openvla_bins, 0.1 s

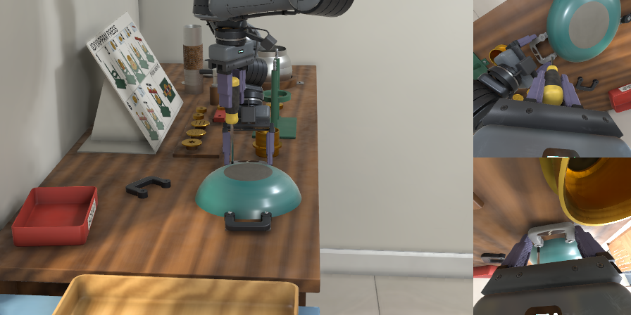R 26 8 1763, -1 99 -17, 100 0 -2, 85. L -11 -124 1684, 0 94 35, -62 27 -73, 30. Base. Camera 643, -1 -94 -35

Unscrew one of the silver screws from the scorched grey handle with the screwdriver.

128 128 128 128 128 128 203 128 128 128 127 89 114 1 128 128 128
